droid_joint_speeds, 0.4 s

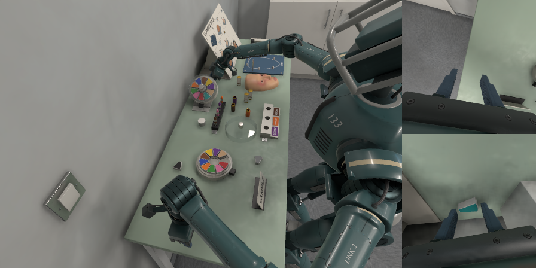R joints 81 59 -97 55 -73 43 -24, 625 -507 823, 55 10 -83, -22 98 -2, 48. L joints 99 67 -88 98 -85 100 -148, 450 368 970, 0 0 -100, 0 -100 0, 47. Torso joints 327. Base. Camera 305 584 1620, 24 -64 -73, -96 -26 -9

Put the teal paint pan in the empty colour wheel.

[0.00, 0.00, 0.00, 0.00, 0.00, 0.00, 0.00, 0.72, 0.00, 0.00, 0.00, 0.00, 0.00, 0.00, 0.00, 0.57, 0.000, 0.000, 0.000, 0.000]
